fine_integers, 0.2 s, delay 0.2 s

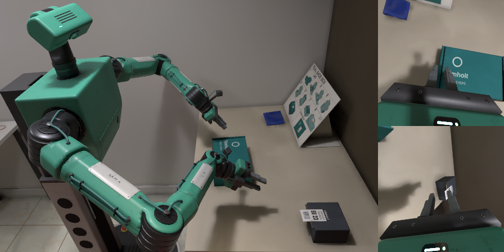R 683 -86 151, 85 2 -53, 53 1 85, 30. L 556 301 159, 58 2 -82, 4 -100 0, 17. Base. Camera 583 -860 940, -14 82 -55, 99 9 -12
68338,-8627,15072,15956,16315,8996,2991,55589,30106,15885,-29807,-576,-9468,1711,0,0,0

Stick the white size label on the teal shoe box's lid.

76074,-14418,13597,15037,15021,9936,2991,57867,26859,16472,-30679,-608,-6039,1710,-13,-4,2
